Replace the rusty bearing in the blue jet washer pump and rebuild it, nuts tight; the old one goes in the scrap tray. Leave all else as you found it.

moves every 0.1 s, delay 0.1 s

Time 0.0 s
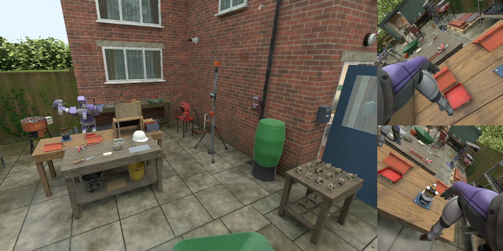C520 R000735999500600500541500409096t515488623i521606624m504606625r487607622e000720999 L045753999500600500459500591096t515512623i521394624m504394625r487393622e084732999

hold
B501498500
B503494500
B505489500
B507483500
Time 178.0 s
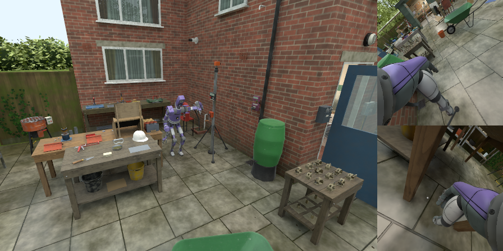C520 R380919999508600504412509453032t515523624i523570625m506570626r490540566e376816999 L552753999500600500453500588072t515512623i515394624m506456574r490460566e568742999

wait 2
R500501500 L500501500
R500504501e494503496 L500505500e501508497
R500508501e490506493 L500509500e501516494
R499512500e490510492 L500513499e502520493
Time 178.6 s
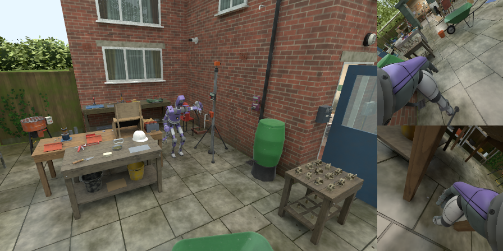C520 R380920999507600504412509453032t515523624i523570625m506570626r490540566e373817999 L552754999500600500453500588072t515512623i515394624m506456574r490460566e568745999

R499516500e492513492 L500516499e502521494
R500519501e492516491 L500520500e502524495
R500522501e496518493 L500522500e502526495
R499525500501500500500e501521494 L500526500e502528496
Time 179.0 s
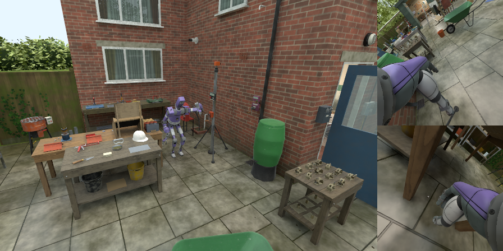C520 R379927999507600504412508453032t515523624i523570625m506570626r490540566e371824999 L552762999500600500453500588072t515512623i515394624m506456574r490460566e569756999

R500524500e503521496 L500525500e502527496
R501521500e502519498 L501521500e502525495
R500520501e501518499 L500520499501500500500e502523495
R500520500e501519498 L500521499e502523495
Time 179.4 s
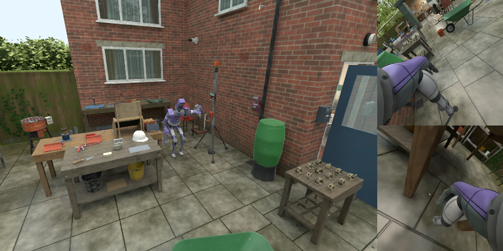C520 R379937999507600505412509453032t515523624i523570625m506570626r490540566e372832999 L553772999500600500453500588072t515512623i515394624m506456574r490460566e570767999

R500521500e501519498 L500520500e502524496
R500522500e502520498 L500522500e502526496
R500521500e501519498 L500521500e502525496
R500519500e500518499 L501519500e502523495
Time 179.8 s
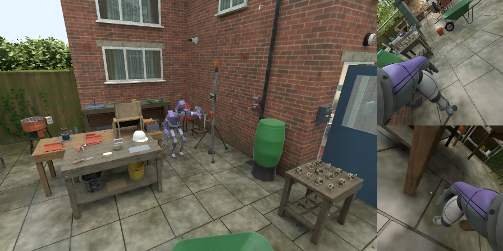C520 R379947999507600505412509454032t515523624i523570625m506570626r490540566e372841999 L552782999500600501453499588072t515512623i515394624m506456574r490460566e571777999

R500520500e501519499 L500521500e503525495
R500520500e501519499 L500521499e503525495
R500522500e501520498 L500522499e503525495
R499521500e501520498 L500521500e503525494
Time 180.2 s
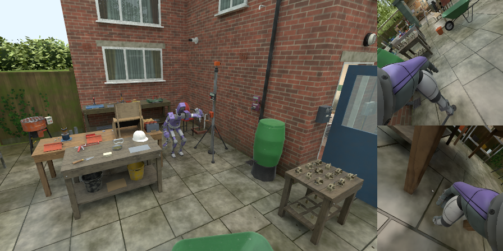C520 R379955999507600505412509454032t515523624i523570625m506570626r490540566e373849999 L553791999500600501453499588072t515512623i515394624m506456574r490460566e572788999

R500520500e500519498 L500520500e503525494
R500520500e501519498 L500521500e503524495
R500521500e502520498 L500522500e503525495
R500521500e501520498 L500520500e503525494
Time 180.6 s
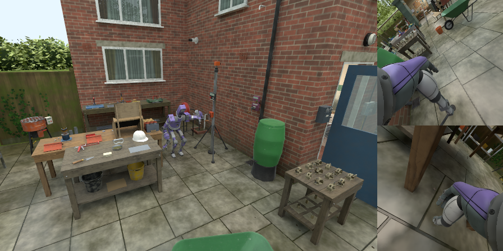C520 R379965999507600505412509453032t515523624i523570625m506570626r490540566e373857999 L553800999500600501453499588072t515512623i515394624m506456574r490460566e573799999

R500519499e500519498 L500518500e503523493
R500521499e501520498 L500520500e503525493
R500521499e502519498 L500521500e503525494
R501520500e501519498 L500520500e503524494
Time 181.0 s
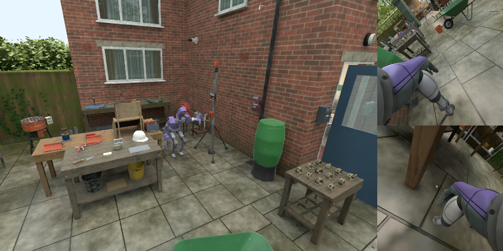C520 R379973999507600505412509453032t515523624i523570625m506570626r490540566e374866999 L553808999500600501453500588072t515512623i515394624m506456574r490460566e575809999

R501519500e500519498 L500520500e503523493
R500520500e501519498 L500520500e503524493
R500520499e502519498 L500519500e503523494
R500520499e502519497 L500519500e503522495
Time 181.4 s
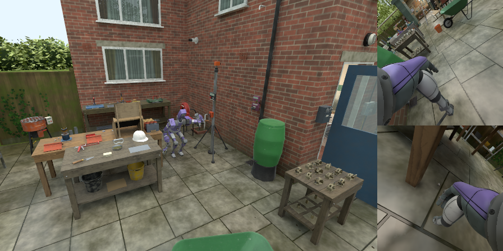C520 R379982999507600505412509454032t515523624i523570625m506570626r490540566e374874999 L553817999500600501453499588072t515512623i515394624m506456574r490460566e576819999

R500520499e502518497 L499519500e503521496
R500520500e502518497 L499519501e503520498
R501520500499500500500e502518497 L500519501499500500500e503520499
R501520499e502518497 L500519501e502521499
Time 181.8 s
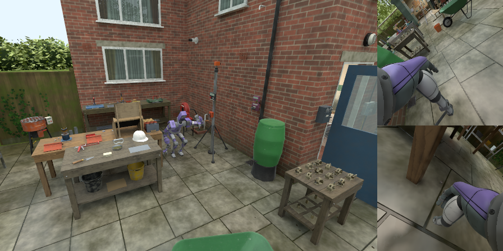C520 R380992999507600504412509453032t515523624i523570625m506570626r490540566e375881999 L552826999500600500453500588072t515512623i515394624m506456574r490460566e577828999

R501518499e502516497 L500518501e502519497
R500515499e502514498 L500515501e501516497
R500512500e502510498 L500512500e501512498
R500508501e502506498 L500508500e500508499
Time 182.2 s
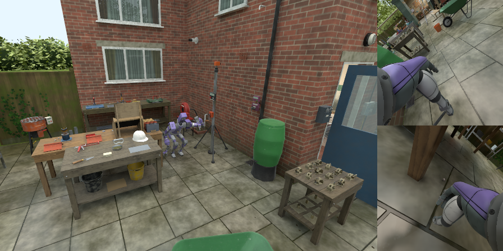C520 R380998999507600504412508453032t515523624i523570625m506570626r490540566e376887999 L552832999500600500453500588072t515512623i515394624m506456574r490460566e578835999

R500505500e501504498
L500502500
hold
hold
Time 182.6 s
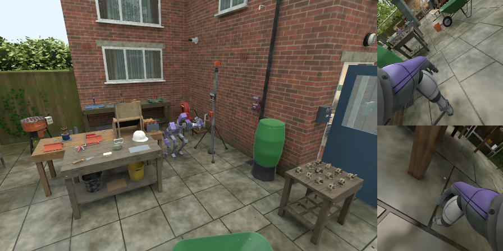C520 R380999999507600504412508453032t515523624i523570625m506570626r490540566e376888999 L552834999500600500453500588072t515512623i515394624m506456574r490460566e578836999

hold
B498497500
B495491500
B490484500
B486477500
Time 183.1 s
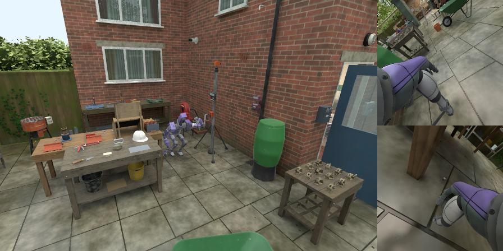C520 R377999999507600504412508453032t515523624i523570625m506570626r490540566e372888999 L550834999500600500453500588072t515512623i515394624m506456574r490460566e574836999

B483472500
B481469500
B480467500
B480466500
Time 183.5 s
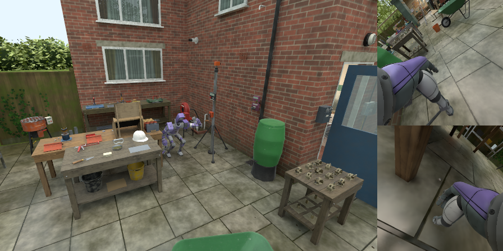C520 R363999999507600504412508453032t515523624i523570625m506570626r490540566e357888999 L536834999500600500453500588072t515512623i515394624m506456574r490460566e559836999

B481468500
B483472500
B486477500
B489482500
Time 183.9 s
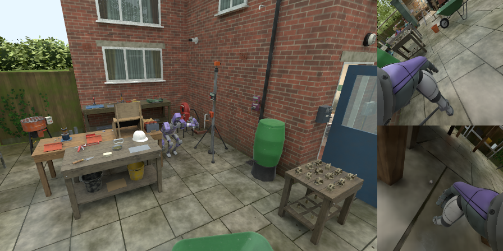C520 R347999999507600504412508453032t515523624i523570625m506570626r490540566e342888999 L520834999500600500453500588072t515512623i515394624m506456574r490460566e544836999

B494490500
hold
hold
hold
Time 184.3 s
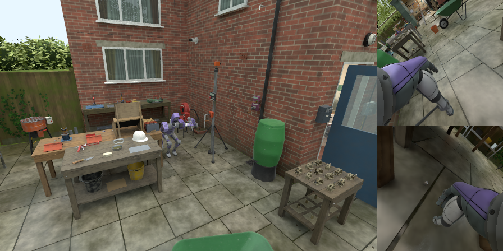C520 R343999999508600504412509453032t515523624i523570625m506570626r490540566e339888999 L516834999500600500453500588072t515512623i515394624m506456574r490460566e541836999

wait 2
Ri500501500
Rt500495501i500507502m500495497
Rt500483502i497519502m499482483
Rt500472500i496528500m499474463
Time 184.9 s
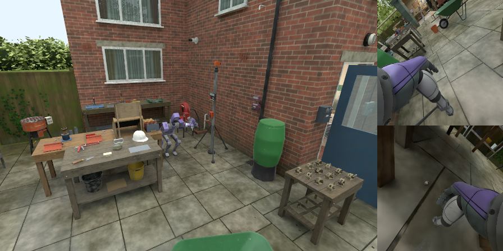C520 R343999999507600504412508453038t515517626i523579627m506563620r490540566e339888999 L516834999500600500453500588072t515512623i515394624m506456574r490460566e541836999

Rt500471498i495527497m500482461
Rt500480497i494516496m501493469
Rm501498487
Rm500499493
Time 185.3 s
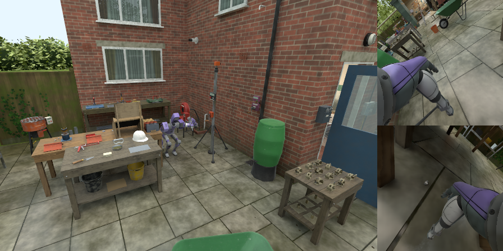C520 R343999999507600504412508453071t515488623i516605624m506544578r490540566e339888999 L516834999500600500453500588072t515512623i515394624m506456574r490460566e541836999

hold
Ri500501500
hold
hold
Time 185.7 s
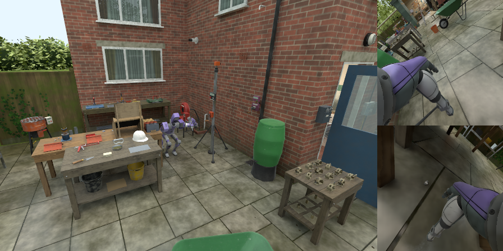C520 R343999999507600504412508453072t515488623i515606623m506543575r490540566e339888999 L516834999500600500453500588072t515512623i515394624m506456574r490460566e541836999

R493502491499502500500t500505501i500498500
R487504482498503500500t500511502i500493502
R482507474498504500500t500516501i500489501
R479509470498505500500t500513500i500485501
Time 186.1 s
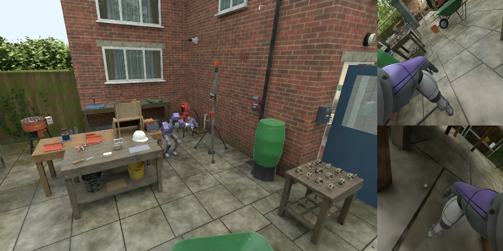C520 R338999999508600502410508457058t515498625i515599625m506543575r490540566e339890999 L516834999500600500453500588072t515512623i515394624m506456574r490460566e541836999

R479510468497506500500t500510499i500487500
R480510469497505500500t500511500i500487500e497511475
R482510471498505500500i500487500
R484511472498504500500t500507500i500494500
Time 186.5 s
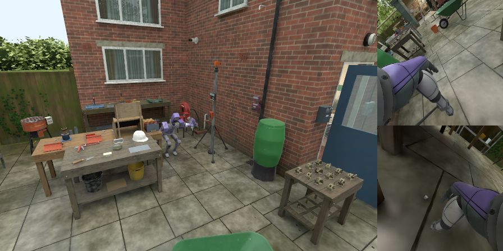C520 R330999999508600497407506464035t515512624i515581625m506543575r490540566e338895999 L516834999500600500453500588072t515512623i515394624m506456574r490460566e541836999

R485512471498504500500i500495500
R486512473498504500500t500503500
R488510476498504500500t500503500
R490508480499503500500t500504500i500494500m500500499r500500499
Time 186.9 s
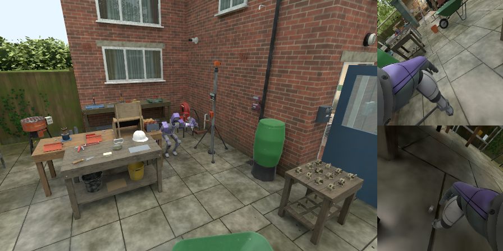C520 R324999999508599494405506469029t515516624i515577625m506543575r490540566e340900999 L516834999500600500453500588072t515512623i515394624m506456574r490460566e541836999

R495505489t500501500i500499500r500499500
R499502497r500499500
Rr500500501
hold
R500500500r500501500
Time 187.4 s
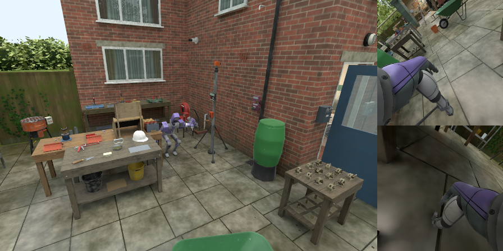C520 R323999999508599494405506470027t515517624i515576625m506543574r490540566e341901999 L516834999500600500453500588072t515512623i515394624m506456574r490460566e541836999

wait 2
R499508500504502502500
R499515500507503503500
R500517500506502502500
R500515501503501501500
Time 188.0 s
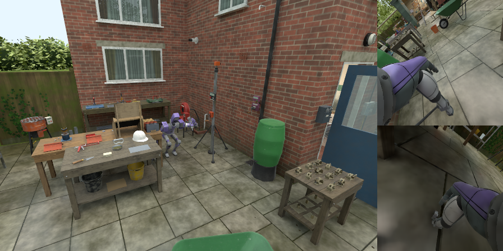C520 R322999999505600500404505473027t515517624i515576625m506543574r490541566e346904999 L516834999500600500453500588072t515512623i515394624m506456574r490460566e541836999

R500514500
R500512499
R500507500
hold
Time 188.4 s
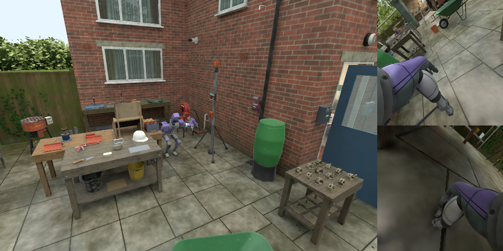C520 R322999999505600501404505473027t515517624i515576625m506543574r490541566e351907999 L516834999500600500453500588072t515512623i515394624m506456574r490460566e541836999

hold
R500500500t500503500i499498500
Rt500508500i499492500
Rt500512500i500488500
Rt500511500i501488500
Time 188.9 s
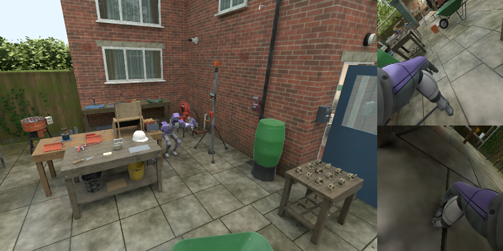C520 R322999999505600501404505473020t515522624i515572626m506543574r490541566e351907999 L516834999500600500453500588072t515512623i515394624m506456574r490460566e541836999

Rt500511500i501489500
Rt500502499i500497499
Rt501506498i501493497m500500498r500500497
Rt501510497i501489496m501500497
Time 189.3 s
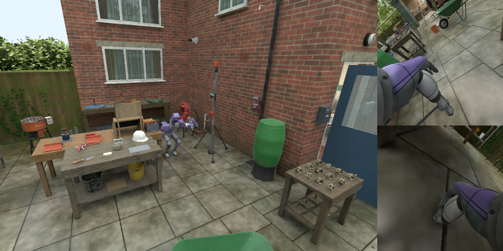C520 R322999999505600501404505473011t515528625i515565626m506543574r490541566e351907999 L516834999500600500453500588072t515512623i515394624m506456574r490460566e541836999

Rt501510497i501491497r500500497
Rt501512497i501489497m500500497r500500497
Rm500500497r500500497
Rm500500497r500500497
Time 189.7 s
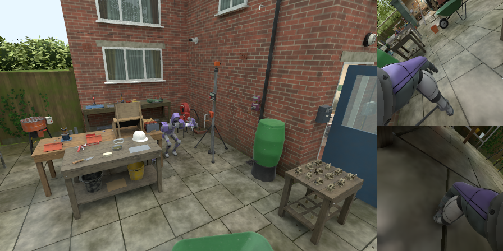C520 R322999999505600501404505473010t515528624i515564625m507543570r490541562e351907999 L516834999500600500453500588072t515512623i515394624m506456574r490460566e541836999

hold
R500499500m500500497r500501497
R500492500
R500484500
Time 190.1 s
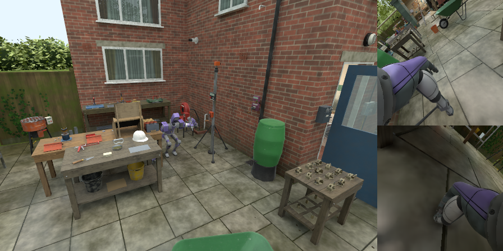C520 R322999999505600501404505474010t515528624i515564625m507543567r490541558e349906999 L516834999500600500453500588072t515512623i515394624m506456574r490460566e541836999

R501479502m500500497r500501498
R504477505500499499500e478488524
R510477510500497499500
R517479517501496499500m500501499r500501499
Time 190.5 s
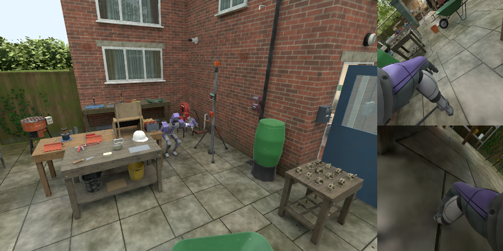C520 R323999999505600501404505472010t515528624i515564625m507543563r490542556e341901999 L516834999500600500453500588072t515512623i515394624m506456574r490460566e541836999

R522482523500494499500
R525485526500493499500
R527486528500493499500
R528486528500493499500
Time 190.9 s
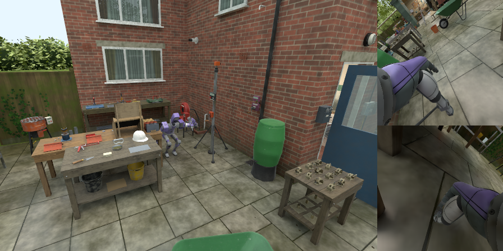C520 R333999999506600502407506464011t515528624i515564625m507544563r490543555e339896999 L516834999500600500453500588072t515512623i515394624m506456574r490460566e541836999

R527486528500493499500e498488524
R526486527501494499500
R521489522501495499500
R515493515500496499500
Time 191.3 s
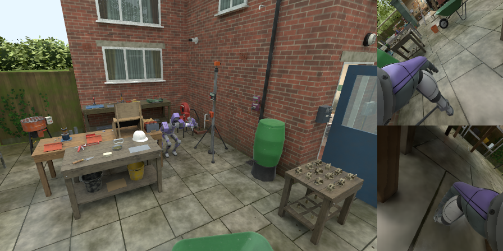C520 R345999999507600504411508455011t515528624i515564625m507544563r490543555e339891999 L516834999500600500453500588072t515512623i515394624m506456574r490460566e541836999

R508496509
R503498502500499499500
hold
hold
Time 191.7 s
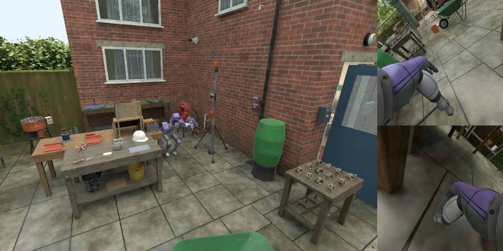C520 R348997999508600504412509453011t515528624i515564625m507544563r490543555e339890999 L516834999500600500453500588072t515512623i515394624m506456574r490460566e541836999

hold
B500504500
B499511500
R500500500 B497518500
B496524500
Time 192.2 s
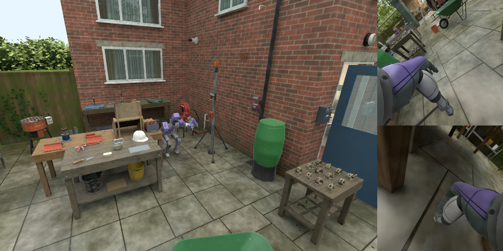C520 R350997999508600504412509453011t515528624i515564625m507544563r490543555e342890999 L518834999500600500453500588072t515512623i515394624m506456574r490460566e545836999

B495529500
B495532500
B495533500
B495533500
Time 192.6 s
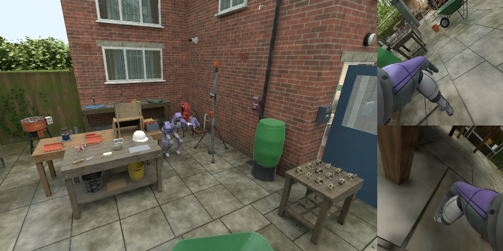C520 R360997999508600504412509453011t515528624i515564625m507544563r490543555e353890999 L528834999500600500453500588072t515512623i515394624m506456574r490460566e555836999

B495532500
B496528500
B497522499
B498516499
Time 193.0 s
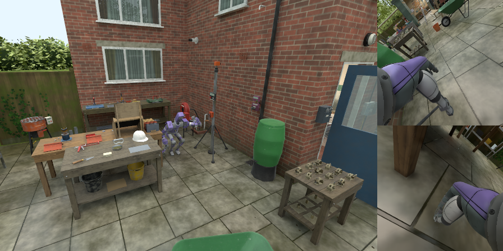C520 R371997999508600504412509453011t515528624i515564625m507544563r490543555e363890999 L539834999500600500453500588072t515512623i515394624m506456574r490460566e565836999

B499508500
hold
hold
hold
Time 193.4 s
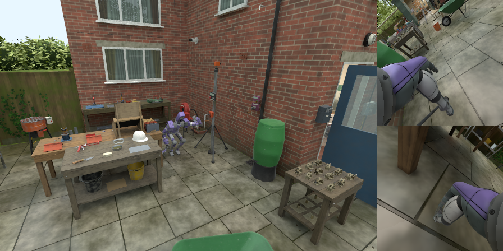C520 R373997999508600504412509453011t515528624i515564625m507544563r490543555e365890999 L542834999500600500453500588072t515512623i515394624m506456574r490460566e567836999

hold
hold
R500499500 L500499500
R500497500e499498501 L500497500e500497500
R500493500e499495501 L500494500e500493501
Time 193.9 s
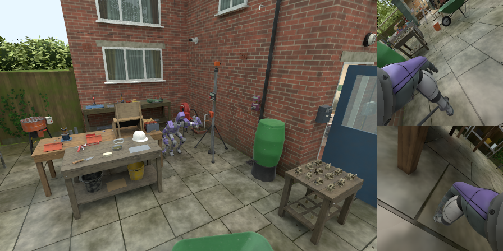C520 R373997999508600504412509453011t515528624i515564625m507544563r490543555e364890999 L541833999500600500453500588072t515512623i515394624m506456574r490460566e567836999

R500489500e498491502 L500490500e499490501
R500486500e498488502 L500485501e499486501
R500482500e497485503 L499481501e499482501
R500478500e496482504 L499477501e498479500
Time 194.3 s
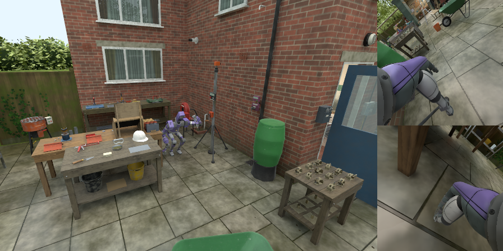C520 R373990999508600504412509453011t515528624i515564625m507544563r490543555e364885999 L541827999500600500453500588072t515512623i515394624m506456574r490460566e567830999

R500474499e496480505 L500474500e498477498
R500474499e496480505 L500473500e497477499
R500476500e497481504 L500476501e497478500
R500478500e498481503 L500477501e497479501
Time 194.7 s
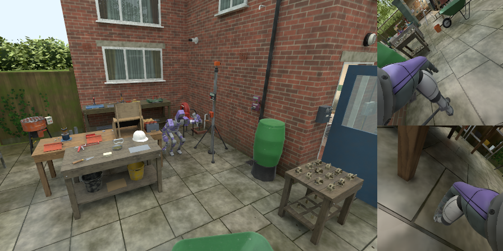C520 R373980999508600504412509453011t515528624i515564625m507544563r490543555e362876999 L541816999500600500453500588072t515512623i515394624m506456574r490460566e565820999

R500479499499500500500e499481502 L500478501e497480502
R501479499e499481502 L500478500499500500500e496480502
R501478499e499481502 L499478500e496480502
R500478500e499481502 L499478500e496479502
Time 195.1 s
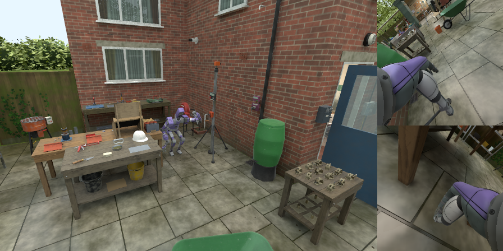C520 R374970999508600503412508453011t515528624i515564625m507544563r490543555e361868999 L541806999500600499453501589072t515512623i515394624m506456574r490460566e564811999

R500479500e499481502 L500479500e496479503
R500479500e499481502 L500479500e496478503
R500479499e499481502 L500479500e496478503
R500480500e499481501 L500480500e497479503
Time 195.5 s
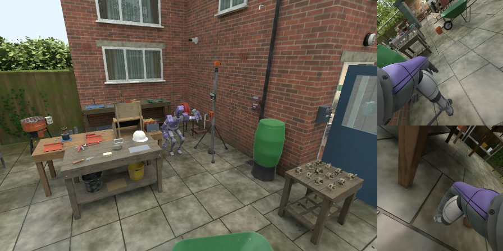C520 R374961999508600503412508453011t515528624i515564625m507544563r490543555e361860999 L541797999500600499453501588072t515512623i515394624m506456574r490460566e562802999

R501481500e500482501 L500481500e497480503
R501480500e500481501 L500480500e497480503
R500479500e499480502 L500479500e496479503
R500479500e499480502 L501478500e497478503
